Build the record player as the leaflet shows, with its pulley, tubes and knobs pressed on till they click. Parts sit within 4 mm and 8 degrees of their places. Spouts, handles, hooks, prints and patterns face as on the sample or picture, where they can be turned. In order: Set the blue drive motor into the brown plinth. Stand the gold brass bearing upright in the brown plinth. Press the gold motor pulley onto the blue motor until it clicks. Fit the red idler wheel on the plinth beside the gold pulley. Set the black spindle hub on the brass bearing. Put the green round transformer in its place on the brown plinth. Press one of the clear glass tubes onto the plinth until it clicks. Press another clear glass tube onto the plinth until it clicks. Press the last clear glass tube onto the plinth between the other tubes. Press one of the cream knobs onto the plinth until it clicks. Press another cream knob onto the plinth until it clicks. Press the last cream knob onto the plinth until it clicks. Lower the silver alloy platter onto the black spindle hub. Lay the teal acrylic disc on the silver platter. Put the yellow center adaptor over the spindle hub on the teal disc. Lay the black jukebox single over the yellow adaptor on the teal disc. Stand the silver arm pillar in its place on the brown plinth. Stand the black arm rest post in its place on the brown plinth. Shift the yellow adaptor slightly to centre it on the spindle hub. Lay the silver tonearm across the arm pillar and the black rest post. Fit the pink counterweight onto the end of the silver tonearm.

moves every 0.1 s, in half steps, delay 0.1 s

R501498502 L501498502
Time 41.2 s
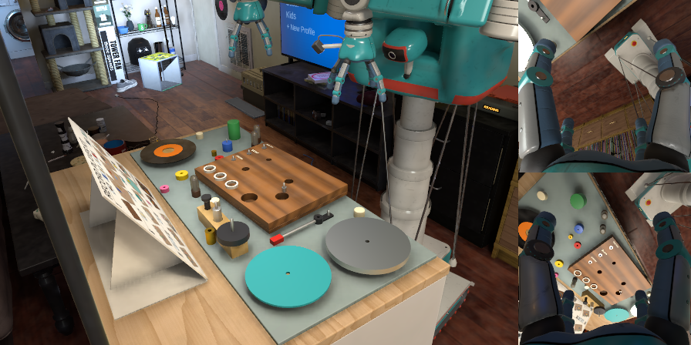C529 R489568555501600500567500426126t500427623i572500623m500572623r428500623e488530626 L549581491501600500433501574126t500573623i573500623m500427623r427500623e608534450

B500500506
B500500520
R503496501 L503496501 B499500539
R503496498 L504496500 B499501551
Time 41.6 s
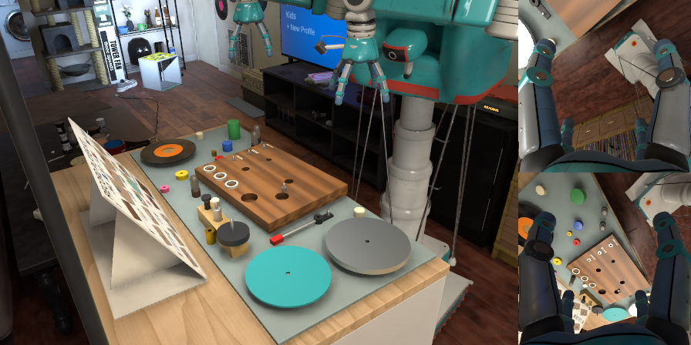C529 R489568551501600500570500429126t500427623i572500623m500572623r428500623e487530624 L552581489501600500430501572126t500573623i573500623m500427623r427500623e611534450

L503498498 B499503552
B499505544
B500506529
B502508509
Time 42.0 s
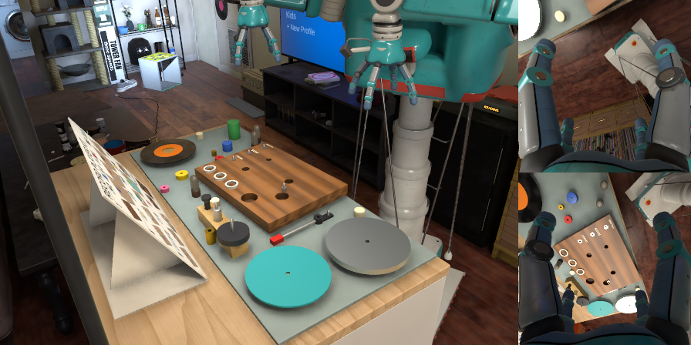C529 R493568534501600501579500439126t500427623i572500623m500572623r428500623e479530605 L563581481501600500421500561126t500573623i573500623m500427623r427500623e627534451

R500496504 L500496504 B509509489
B521508470
R500500500 L496498498 B533507445
R496502498 L493502495 B542505422
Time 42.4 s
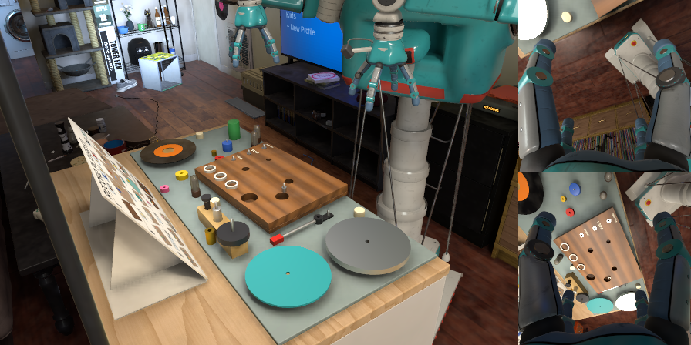C529 R489568530500600500579500439126t500427623i572500623m500572623r428500623e475530599 L560580477500600500421500561126t500573623i573500623m500427623r427500623e627534448

R495500503 L495500503 B549503408
B553499405
B554496411
L497498499 B550494423
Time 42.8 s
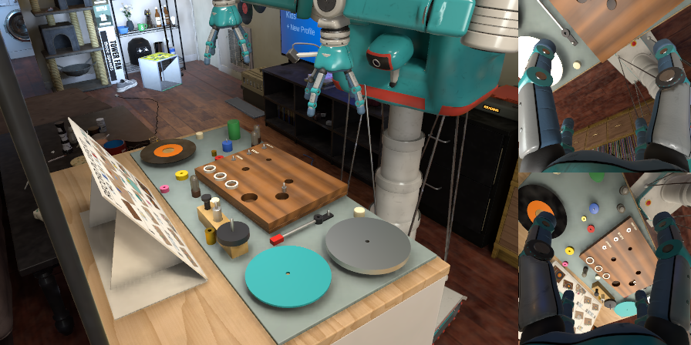C529 R470568544501600500562500421126t500427623i572500623m500572623r428500623e473530615 L525581475501600500439500579126t500573623i573500623m500427623r427500623e580534430

B543492442
B533490467
R504496500 B521488495
R505496497 L508496498
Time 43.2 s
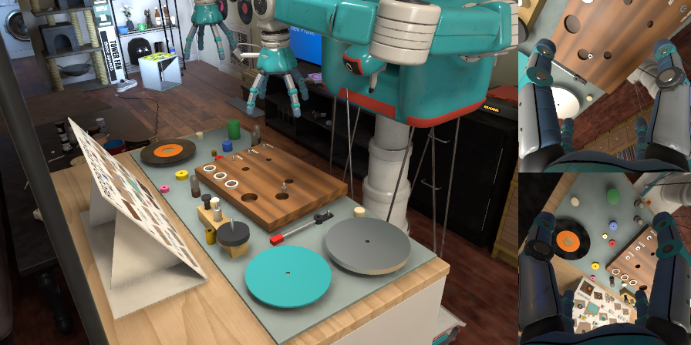C529 R459569555501600500548500412126t500427623i572500623m500572623r428500623e475530625 L502581479501600500453501588126t500573623i573500623m500427623r427500623e550534425

hold
hold
hold
L497500502
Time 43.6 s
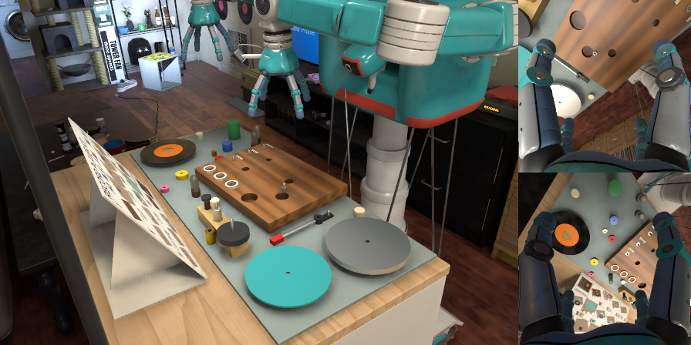C529 R459568551501600500551500414126t500427623i572500623m500572623r428500623e472530621 L504580476501600500450501586126t500573623i573500623m500427623r427500623e553534424

hold
hold
hold
hold
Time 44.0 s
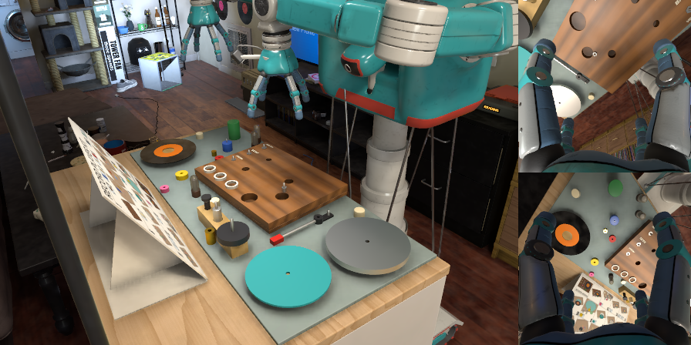C529 R459568551501600500551500414126t500427623i572500623m500572623r428500623e472530621 L504581476501600500450501586126t500573623i573500623m500427623r427500623e553534424

hold
B500500500
hold
R501496502e500504500 L501496502e500504500
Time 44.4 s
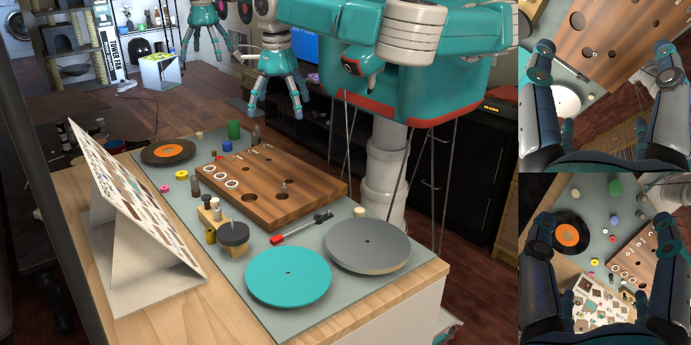C529 R459568551501600500551500414126t500427623i572500623m500572623r428500623e472530621 L504581476501600500450501586126t500573623i573500623m500427623r427500623e553534424

Re499508498 Le501508502
R503496501e500512496 L503496501e500508500
Re500514496 Le500508500
Re500516496 Le499512503
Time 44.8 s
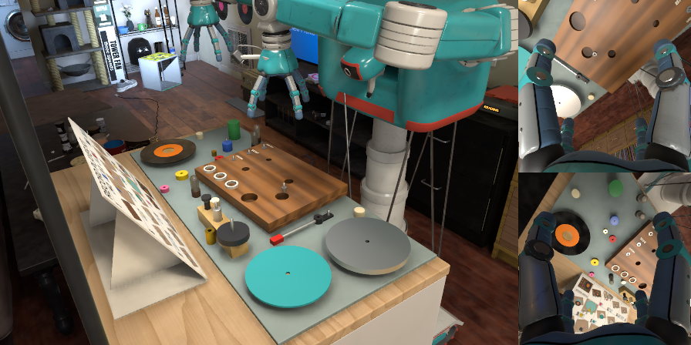C529 R459568551501600500551500414126t500427623i572500623m500572623r428500623e472533620 L504581476501600500450501586126t500573623i573500623m500427623r427500623e553535424

Re499518494 Le499514503
Re499520494 Le499516503
R503494501e498522492 Le499518503
Re498524492 Le498518504
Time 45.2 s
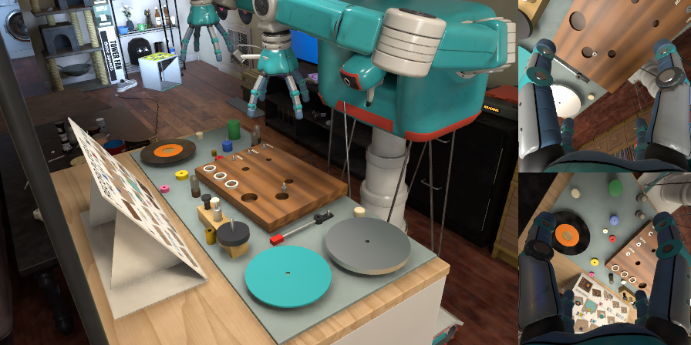C529 R459568551501600500551500414126t500427623i572500623m500572623r428500623e472536619 L504581476501600500450501586126t500573623i573500623m500427623r427500623e553538424

Re498522492 L503494501e499516503
Re501520493 Le499516503
Re500524491 Le498520505
Re499528489 Le497522506
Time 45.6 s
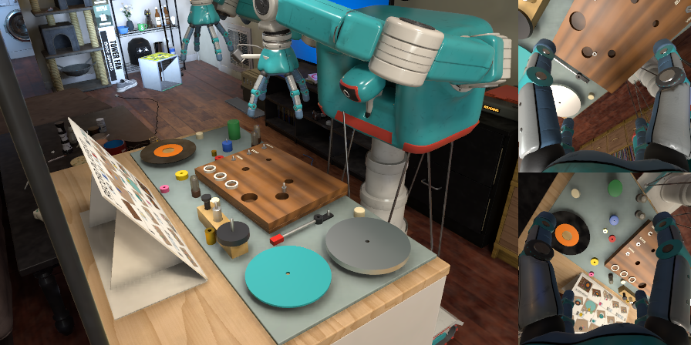C529 R459568551501600500551500414126t500427623i572500623m500572623r428500623e471542617 L504580476501600500450501587126t500573623i573500623m500427623r427500623e553543425

Re499528489 Le497522506
R504498502e502520492 Le497522506
Re507510496 Le497522506
Re510504497 Le497522506
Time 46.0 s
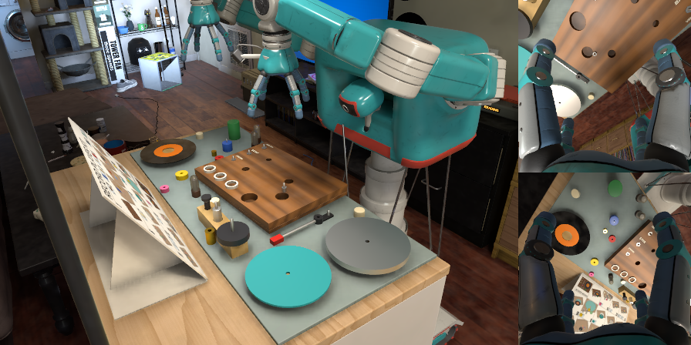C529 R459568551501600500551500414126t500427623i572500623m500572623r428500623e471546615 L504580476501600500450501586126t500573623i573500623m500427623r427500623e552547426

Re511502496 Le497522506
Re511504496 Le497522506
Re511506496 L501498502e497520506
R503498501e510508494 Le497520506
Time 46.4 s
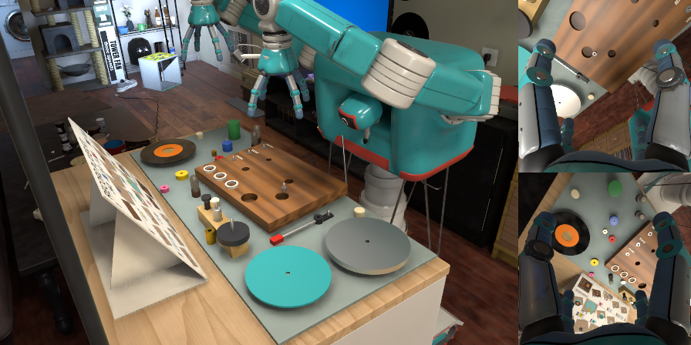C529 R459568551501600500551500414126t500427623i572500623m500572623r428500623e474547614 L504580476501600500450501586126t500573623i573500623m500427623r427500623e552551427

Re510506494 Le497518506
Re510504497 L503498501e498514504
R503498501e508502498 Le498510504
R501500502e506502499 L503500501
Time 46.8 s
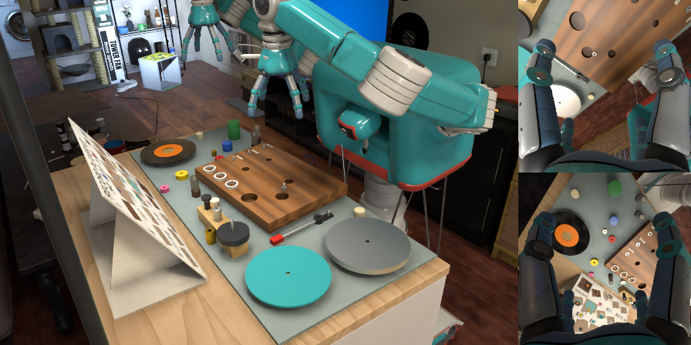C529 R459568551501600500551500414126t500427623i572500623m500572623r428500623e476548613 L504580476501600500450501586126t500573623i573500623m500427623r427500623e551555429

hold
hold
hold
hold
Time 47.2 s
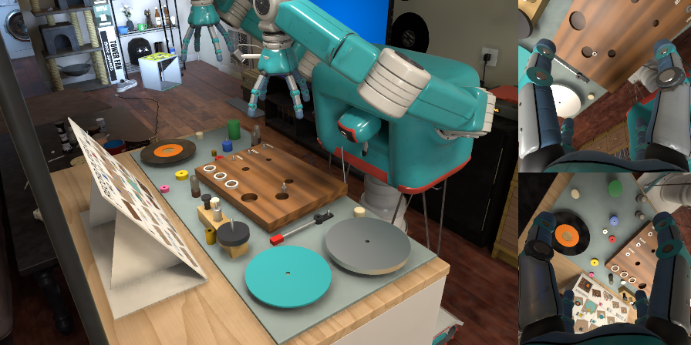C529 R459568551501600500550500414126t500427623i572500623m500572623r428500623e477548613 L504580476501600500450501586126t500573623i573500623m500427623r427500623e551556429

L500500500
hold
R503498501
hold
hold
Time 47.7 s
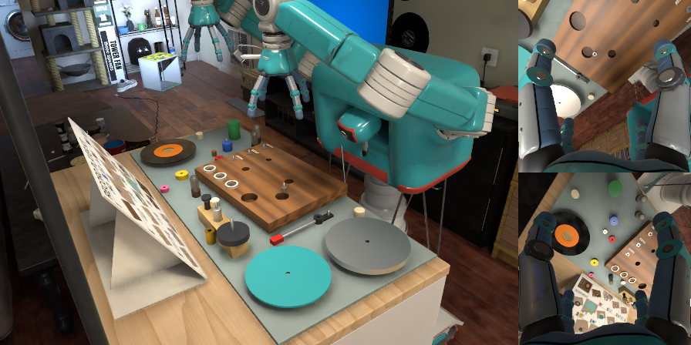C529 R459568551501600500550500414126t500427623i572500623m500572623r428500623e477548613 L504581476501600500450501586126t500573623i573500623m500427623r427500623e551556429

hold
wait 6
B502500499
B507500498
B510500497
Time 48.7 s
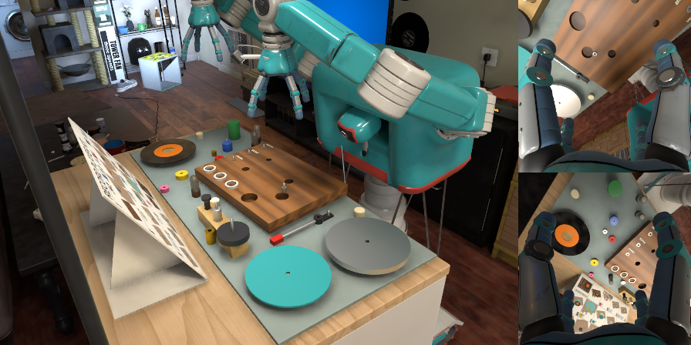C529 R458568551500600500550500414126t500427623i572500623m500572623r428500623e475548612 L504580476501600500450501586126t500573623i573500623m500427623r427500623e549556429

B507500497
hold
hold
hold
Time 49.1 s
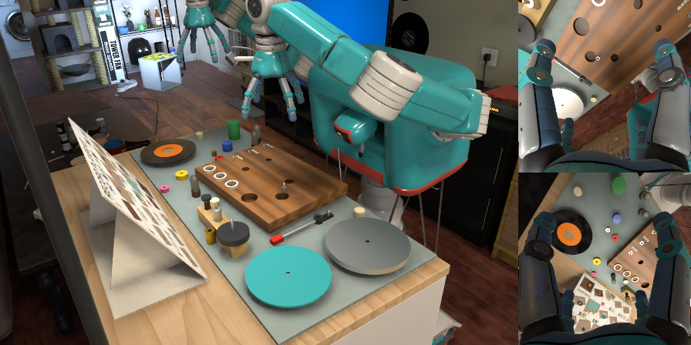C529 R456568551500600500550500413126t500427623i572500623m500572623r428500623e474548612 L502580475501600500450501587126t500573623i573500623m500427623r427500623e548556428

hold
R503502501t500507500i493500500m500493500r507500500 L501500493500496500500t500492500i492500500m500508500r508500500
R507508501500498500500t500512500i488500500m500488500r512500500e504498507 L504504482500492500500t500488500i488500500m500512500r512500500e514494485
R506520499500494500500t500511500i489500500m500489500r511500500e507496512 L501512465500486500500t500489500i489500500m500511500r511500500e528484477
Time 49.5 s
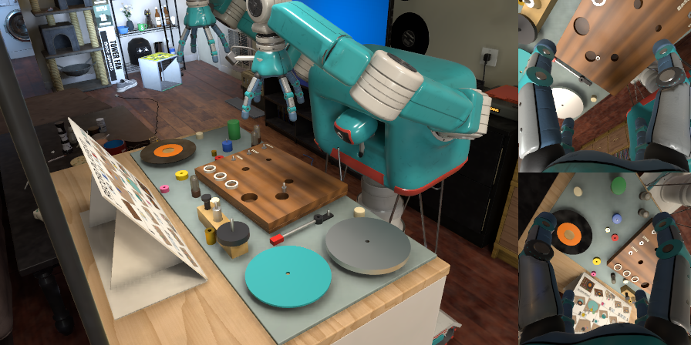C529 R456568550501600500550500413126t500429623i570500624m500570624r430500624e474548612 L501581474501600500449501586126t500570623i570500623m500430623r430500623e548556427

R506530499500492500500t500509499i490500499m500490499r510500499e509496516 L498518448500480500500t500492500i489500500m500511500r511500500e538480469
R508544498500492500500t500506500i490500500m500490500r510500500e508502518 L498522435500476500500t500494500i489500500m500511500r511500500e542484465
R510552497500490500500t500505500i489500500m500489500r511500500 L498524428499472503500t500495500i489500500m500511500r511500500e539494464
R511558496500488500500t500505500i488500500m500488500r512500500 L497528426499470503500t500495500i489500500m500511500r511500500e532508463
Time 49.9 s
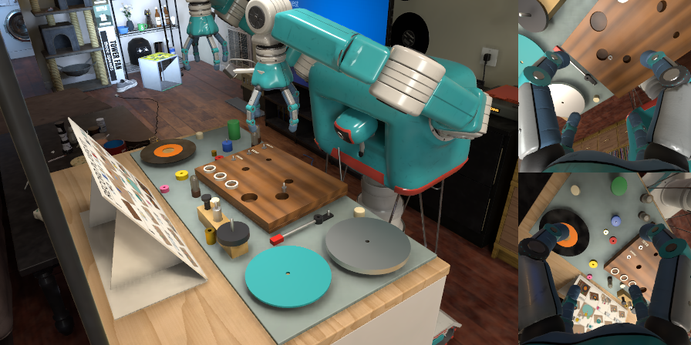C529 R457576550501600500554500416099t500443623i556500623m500556623r444500623e476548615 L501585463501600500438501578099t500557624i555500624m500445624r445500624e555553421

R511560496498488501500t500506500i489500500m500489500r511500500 L496530424500470500500t500493500i489500500m500511500r511500500
R510562497498488501500t500508500i489500500m500489500r511500500 L498528423500470500500t500492500i489500500m500511500r511500500
R510560497500486500500t500509500i488500500m500488500r512500500 L499528425500470500500t500492500i488500500m500512500r512500500
R511560496500486500500t500509500i488500500m500488500r512500500 L497528426500470500500t500492500i488500500m500512500r512500500
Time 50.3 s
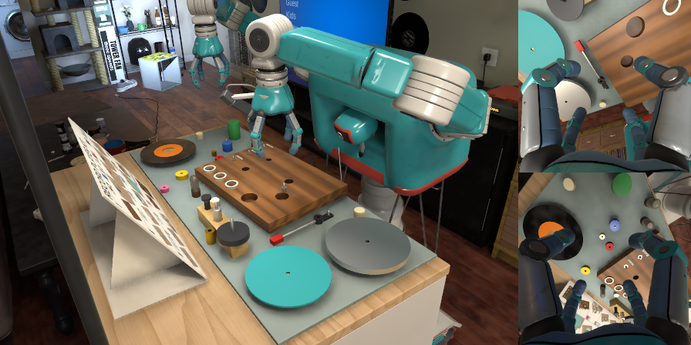C529 R459589549500600500562500421079t500450623i543500623m500543623r457500623e475552618 L500592447500600500422500562078t500549624i542500624m500458624r458500624e562556413

R511562496500488500500t500509500i487500500m500487500r513500500 L497528426500470500500t500491500i494500500m500506500r506500500
R512562498500488500500t500512500i494500500m500494500r506500500 L497526426498472501500t500489499i495500499m500505499r505500499
R511560496500488500500t500512500i494500500m500494500r506500500 L497528426498470501500t500493499
R510560497500488500500t500512500 L496528424500470500500t500493498i485500496m500515496r515500496
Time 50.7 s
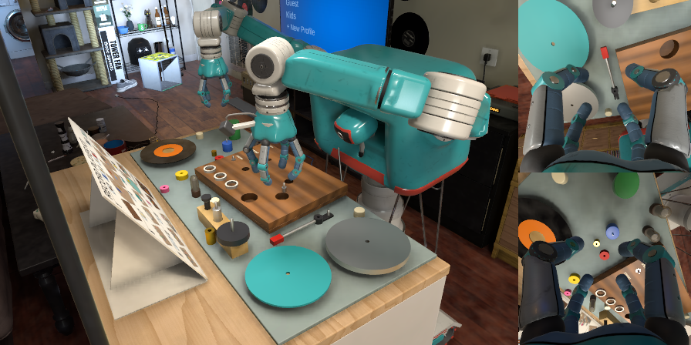C529 R462605548501600500570500429051t500465623i529500624m500529624r471500624e473557620 L499599428500600500409500540055t500536623i532500623m500468623r468500623e567561407

R510560497500488500500t500507498i486500496m500486496r514500496 L496526424500472500500t500497500i499500500m500501500r501500500
R510558497498488501500t500503500i498500500m500498500r502500500 L498526428500472500500t500496501
R510556497498488501500t500502500 L499524436498474501500t500494499i494500498m500506498r506500498
R510550497500492500500i505500501m500505501r495500501 L500520447498478501500t500498501i503500501m500497501r497500501
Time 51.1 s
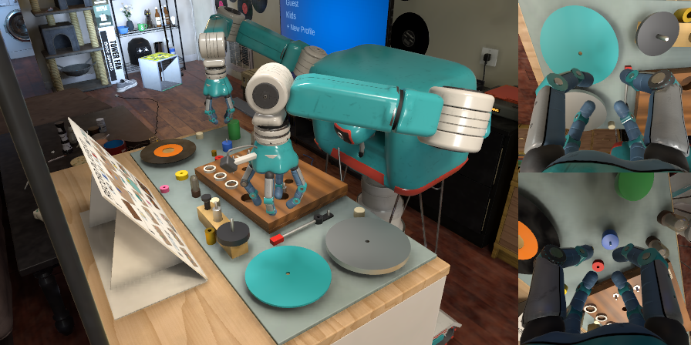C529 R464619547500600500577500436035t500474623i522500622m500522622r478500622e470562620 L498606412501600500402500519046t500531623i528500623m500472623r472500623e569565404

R508542498500494500500t500501500 L500512459500484500500i503500501m500497501r497500501
R506532499500494500500 L499508470500488500500t500502501
R503526501 L499506482498492501500
R503516501 L501500493
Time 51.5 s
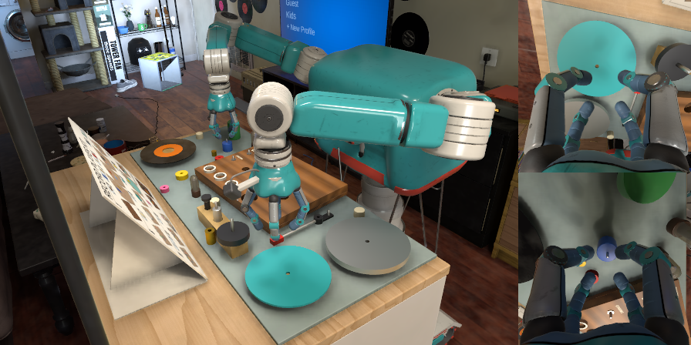C529 R465627547501600500579500439037t500475623i525500623m500525623r475500623e469564619 L497609404501600500400501509045t500530624i529500623m500471623r471500623e569567404

R501508502
R501502502 L503496501
hold
hold
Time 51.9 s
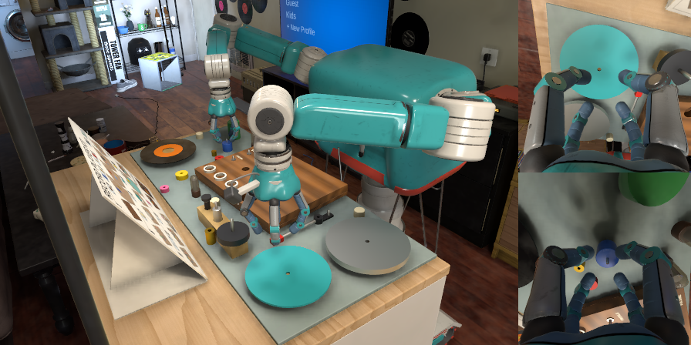C529 R465630547501600500580500440038t500475623i526500623m500526623r474500623e469565619 L497610403500600499400500507047t500530623i530500623m500470623r470500623e569567403

hold
hold
hold
R503494501 L504494502
